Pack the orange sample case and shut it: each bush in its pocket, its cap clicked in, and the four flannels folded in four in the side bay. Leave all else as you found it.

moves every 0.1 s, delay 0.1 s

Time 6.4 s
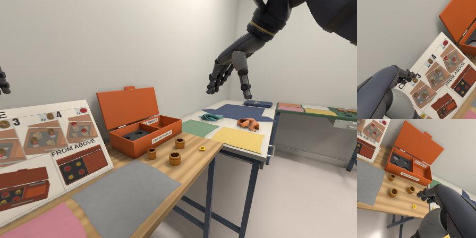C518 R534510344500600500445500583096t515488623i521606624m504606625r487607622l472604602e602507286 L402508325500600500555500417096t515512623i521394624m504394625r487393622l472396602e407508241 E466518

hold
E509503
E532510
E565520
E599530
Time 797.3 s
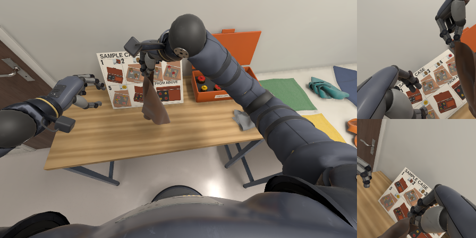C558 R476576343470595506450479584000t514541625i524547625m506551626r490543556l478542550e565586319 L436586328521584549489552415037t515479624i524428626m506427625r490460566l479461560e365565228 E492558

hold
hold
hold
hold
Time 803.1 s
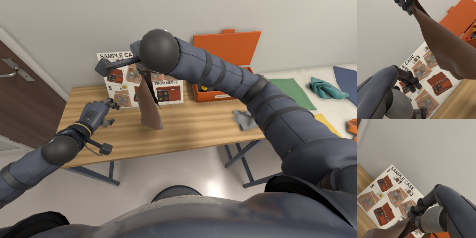C558 R473575344488595530463467587000t514542625i525547625m506551626r490543556l478542550e558575324 L439616327497584554474551418037t515479624i524428626m506427625r490460566l479461560e375591226 E492558

R496498501503506501500 L517513487504499517500
R496499501502506501500e493490503 L517513487503499517500
R496499501502507501500e492488503 L517513488503500517500
R497499501502507500500e492488503 L518513489503500517500
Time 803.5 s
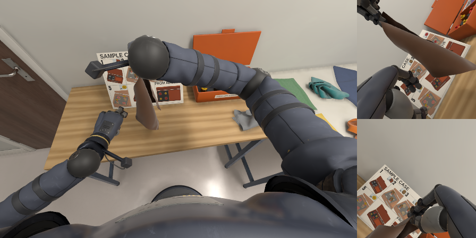C558 R471574345489593535472464589000t514542625i525547625m506551626r490543556l478542550e555570326 L445621322476578558462548421037t515479624i524428626m506427625r490460566l479461560e383603226 E492558

R497499501502507500500e492488503 L520512489503500517500
R496499501502508500500 L522510490502500517500
R496498501503509501500e488489502 L524509492502501518500
R496499501502509500500e487484502 L526508494502501518500
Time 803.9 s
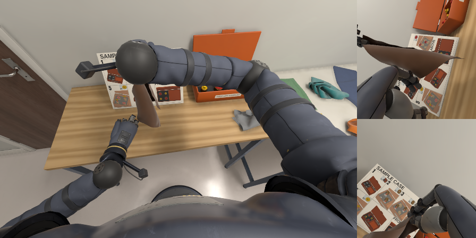C558 R470574346493592539482461590000t514542625i525547625m506551626r490543556l478542550e550566327 L453626317458567561451540422037t515479624i524428626m506427625r490460566l479461560e395614226 E492558

R496499501502510500500e486480502 L528506495502501517500
R496499501502510500500e487478502 L531504496502500517500
R495499501502511500500e487471502 L532503497502500517500
R496499501502512500500e484457501 L534502498502501517500
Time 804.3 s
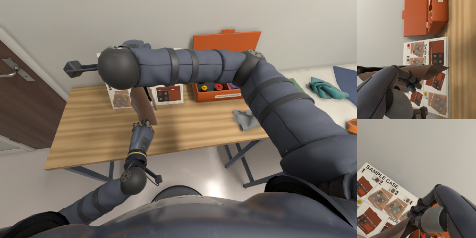C558 R468574347499591542496458590000t515542625i525547625m506550625r490543556l478542550e545556327 L465627315442552563442528424037t515479624i524428626m506427625r490460566l479461560e411623229 E492558

R496498501502512500500e484452498 L535501498501501517500
R496498501501512500500e481454494 L535501498501501517500
R496498501501512499500e481461492 L534500499501501517500
R496498501501511499500e479469490 L532501499501501516500
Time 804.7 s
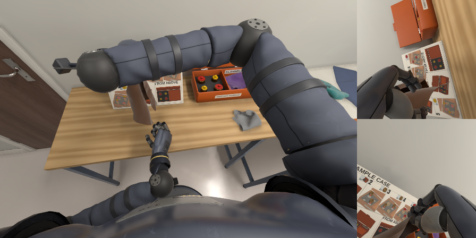C558 R467573347506589544512455589000t515542625i525548625m506550625r490543556l478542550e537537325 L479627315432534565435514425037t515479624i524428626m506427625r490460566l479461560e426629234 E492558

R496498501502510500500e481475490 L530501499501501515500
R497499501501509500500e484482491 L524501499501501512500
R498499501501507500500e488488493 L518500500500501509500
L510500500
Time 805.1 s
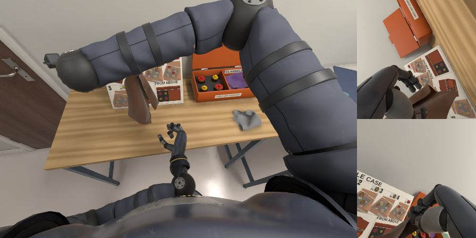C558 R466573348513588545524453585000t515542625i525548625m506550625r490543556l478542550e530529322 L490627314427519566433501426037t515479624i524428626m506427625r490460566l479461560e437630237 E492558

R499500500 L503500500500500501500
hold
hold
hold
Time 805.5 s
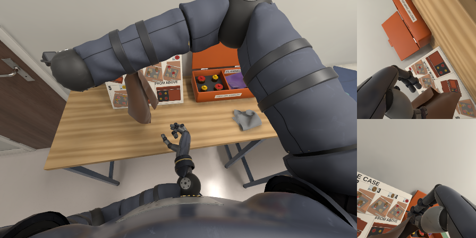C558 R465573348514588545526453584000t515542625i525548625m506550625r490543556l478542550e530528321 L492627314427517566433500426037t515479624i524428626m506427625r490460566l479461560e438630237 E492558

hold
hold
R499500499
hold
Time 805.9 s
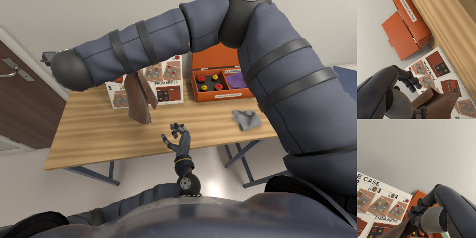C558 R465573348514588545525453584000t515542625i525548625m506550625r490543556l478542550e530529321 L492627314427518566433500426037t515479624i524428626m506427625r490460566l479461560e438630237 E492558

hold
hold
hold
hold
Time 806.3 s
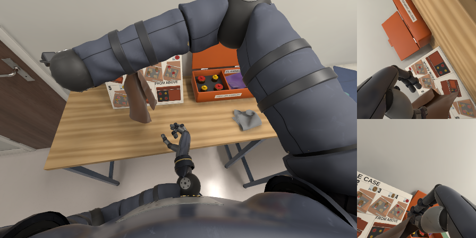C558 R465573348514588545525453584000t515542625i525548625m506550625r490543556l478542550e529529321 L492627314427518566433500426037t515479624i524428626m506427625r490460566l479461560e438630237 E492558

hold
hold
hold
hold
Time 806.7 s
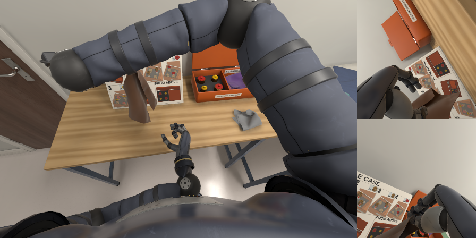C558 R465573348514588545525453584000t515542625i525548625m506550625r490543556l478542550e529529321 L492627314427518566433500426037t515479624i524428626m506427625r490460566l479461560e438630237 E492558

hold
hold
hold
hold
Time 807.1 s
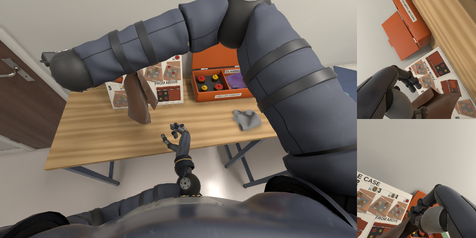C558 R465573348514588545525453584000t515542625i525548625m506550625r490543556l478542550e529529321 L492627314427518566433500426037t515479624i524428626m506427625r490460566l479461560e438630237 E492558

hold
hold
hold
hold
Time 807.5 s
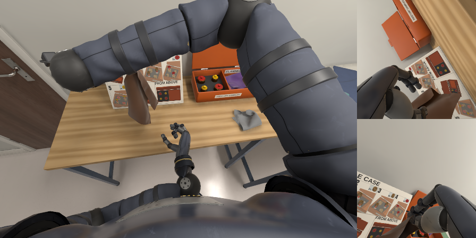C558 R465573348514588545525453584000t515542625i525548625m506550625r490543556l478542550e529529321 L492627314427518566433500426037t515479624i524428626m506427625r490460566l479461560e438630237 E492558

hold
hold
hold
hold
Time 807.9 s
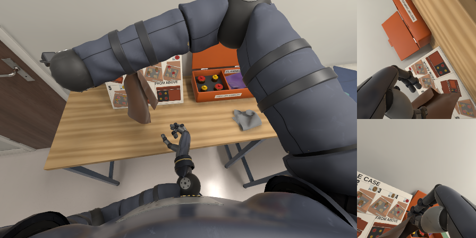C558 R465573348514588545525453584000t515542625i525548625m506550625r490543556l478542550e529529321 L492627314427518566433500426037t515479624i524428626m506427625r490460566l479461560e438630237 E492558

hold
hold
hold
hold
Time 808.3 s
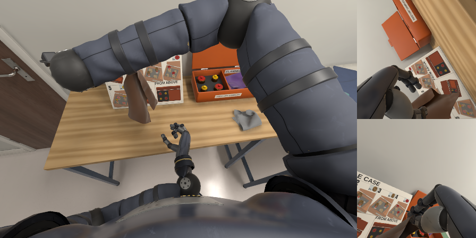C558 R465573348514588545525453584000t515542625i525548625m506550625r490543556l478542550e529529321 L492627314427518566433500426037t515479624i524428626m506427625r490460566l479461560e438630237 E492558

hold
hold
hold
Li500502500
R501500500500497500500 L499500498500502500500t500496500i500504500m500504500
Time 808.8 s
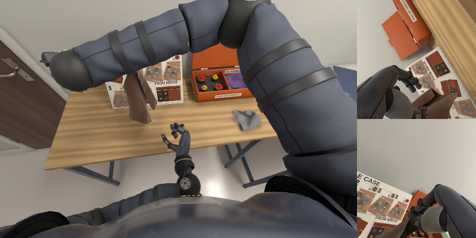C558 R465573348514588545525453584000t515542625i525548625m506550625r490543556l478542550e529529321 L492627314427518566433500426037t515479624i524428626m506427625r490460566l479461560e438630237 E492558

R502500500500493500500 L498500497500504500500
R503499500500489500500 L497499496500505500500t500499500i500502500m500500501
R503499499500487500500 L497499495500506500500t500490498i499506499m500504499r500500499l500500499
R504500499500485500500e522493504 L496500494500508500500t500499500i500500499m500501500r500499500
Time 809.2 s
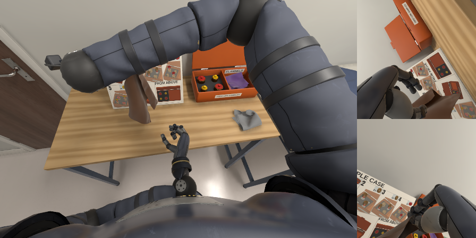C558 R466573348508588546513453587000t515542625i524547625m506550625r490543556l478542550e536527323 L491627313432518571428500431029t515475624i524433626m506430625r490460566l479461560e433630236 E492558

R504500499500484500500e526493504 L495499493500508500500t500492499i500504499m500505499r500500499
R504499499499484500500e528495504 L494499494500508500500t500503501i501497501m500500501r500500501
R504500500499484500500e529497504 L494499494500508500500i500498501
R504500500500484501500e529498503 L495499494500508500500l501500501
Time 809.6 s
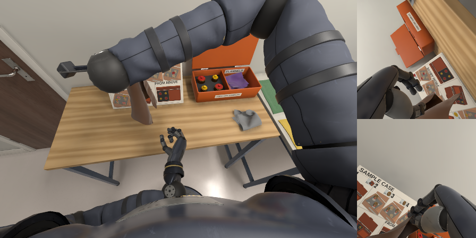C558 R467573347497589546492454588000t514542625i524547625m506550625r490543556l478542550e547525325 L489626311441518579420500440025t515472624i524433626m506432625r490460566l478461559e423628235 E492558

R504500500500483501500e530499502 L495499494500508500500m500499500
R504500500500483500500 L495499494500508500500
R504499500500484500500 L495499494500508500500
R504500499500484500500 L495499494500508500500
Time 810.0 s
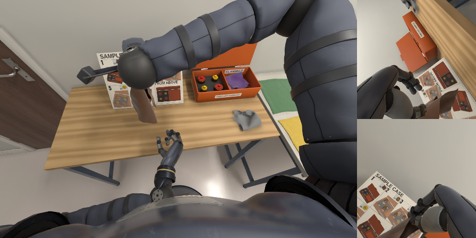C558 R468573347486588544472453584000t514542625i524547624m506550625r490543556l478542550e559525325 L487626308451518585413500450027t515474624i523432626m506432625r490460567l479461560e414625235 E492558

R504500499500484500500 L495499495500508500500
R504500499500483500500 L495499495500508500500
R504499499500483501500e531503496 L495499496500507500500
R504500499499484501500e529502495 L495499497500507500500
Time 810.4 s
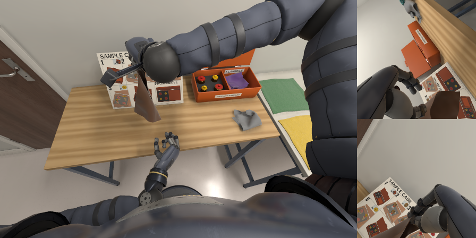C558 R469573347475588540452453574000t514542625i524546624m506550625r490543556l478542550e572527324 L485626306461518590408500460027t515474624i523432626m506431625r490460567l479461560e405620234 E492558

R504500499499484500500e526501494 L496498497500508500500
R504500499500483500500 L495499497499508500500
R503499499500483500500 L495499497499507500500
R504500499500484500500 L496498498500507500500
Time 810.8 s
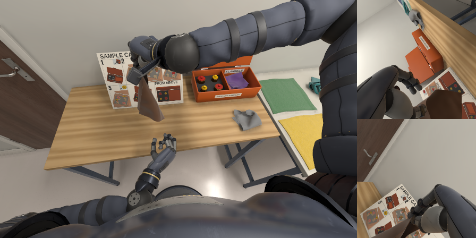C558 R470573346467589532436454561000t514542625i524546624m506550625r490543556l478542550e582528322 L484625305471519594404499471027t515474624i523432626m506431625r490460567l479461560e397615235 E492558

R504500499500484501500 L496498498500508500500
R504500498499484501500 L496499498499508500500
R503500498499483500500 L496499499499507500500e483485506
R503500498500483500500 L496498499500507500500
